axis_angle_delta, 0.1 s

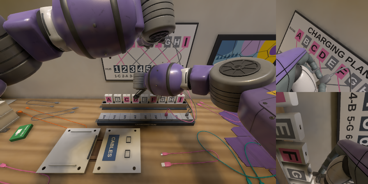R 698 -151 127, 8 -79 -61, 100 6 5, 0, tips 15 41 124, 16 58 125, 6 45 63, -10 43 56. L 651 -82 395, 67 -61 -42, -67 -74 0, 4, tips 17 -33 107, 18 -59 107, 6 -45 63, -10 -43 56. Base. Head 0 33. Camera 199 0 443, 84 0 -54, 0 -100 0

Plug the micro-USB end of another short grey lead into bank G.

right position: 0.0 0.0 -0.1; thumb: 0.1 1.0 -0.3; index: 0.2 -1.0 -0.3; middle: 0.0 -0.1 0.1; ring: 0.0 0.0 0.0
left gripper: 0.0; thumb: 0.1 -0.8 -0.3; index: 0.2 0.9 -0.5; middle: 0.0 0.0 0.0; ring: 0.0 0.0 0.0
base: 0.0 0.0 0.0
